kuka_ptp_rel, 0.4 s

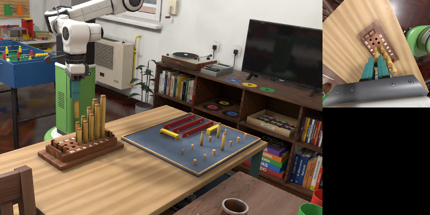R joints 104 74 -90 97 74 -92 -74, 597 -494 240, 0 0 -100, -92 39 0, 14. Torso joints 542. Base. Camera 1621 -1225 658, -61 72 -33, 74 66 8

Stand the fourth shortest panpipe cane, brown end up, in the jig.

PTP_REL {A1 1.35, A2 -5.89, A3 -5.51, A4 -4.60, A5 -6.29, A6 6.13, A7 -3.73}
GRIP(0.1)
